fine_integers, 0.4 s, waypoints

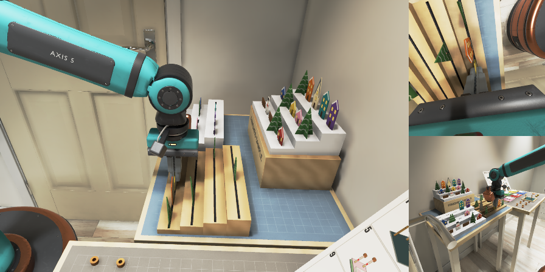R 616 217 47, 0 0 -100, -95 -30 0, 2. Camera 837 -243 475, -26 81 -53, 95 32 2
61631,21735,4705,25331,-18580,-20,159

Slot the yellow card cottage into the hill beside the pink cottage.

61653,21888,6701,25341,-18586,-19,2
